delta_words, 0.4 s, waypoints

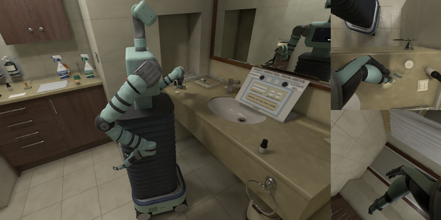R -310 735 698, -82 34 47, -43 18 -88, 81, tips 13 -10 103, 18 89 104, 3 90 105. L 108 561 1407, 27 40 88, 9 -92 39, 0, tips 11 -34 106, 19 -44 106, 4 -46 107. Base. Camera 1028, -3 50 87, 100 6 0

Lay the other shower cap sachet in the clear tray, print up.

R right 1 tipaway 0t500500500i500500500m500500500 L right 10 up 20 away 80 tipnear 3 ccw 27 tipright 1t503492498i499507498m500505498 B500500500
